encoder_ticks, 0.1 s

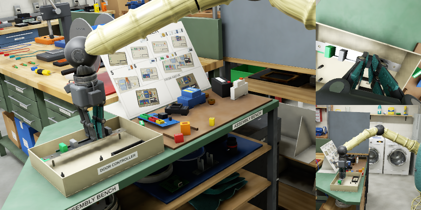R joints 117 5 52 72 -51 -69 -128, 863 93 60, 0 0 -100, -5 -100 0, 13. Torso joints 542. Camera -14 570 487, 72 -59 -35, -66 -75 -10
3374,2104,2635,2862,1468,1264,597,13,542

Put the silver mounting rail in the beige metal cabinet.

3372,2107,2636,2864,1468,1270,596,0,542
